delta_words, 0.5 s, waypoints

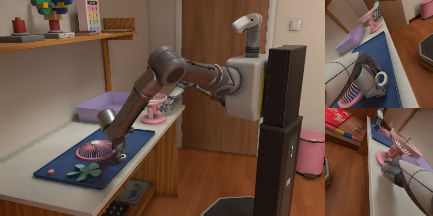R 74 568 1747, 0 100 0, -74 0 -67, 39, tips 30 105 101, 29 155 104, 5 166 110, -19 157 105. L -199 573 1132, 1 100 0, -2 0 -100, 49, tips 13 -18 134, 26 -83 135, 7 -83 135, -11 -43 71. Base. Camera 594, -1 30 95, 100 3 0

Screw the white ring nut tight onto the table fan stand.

R right 0 open 1t500499501m500500500r501499500 L right 0 tipaway 0 close 11t501495500i500505500m500505500r500500499 B500500500
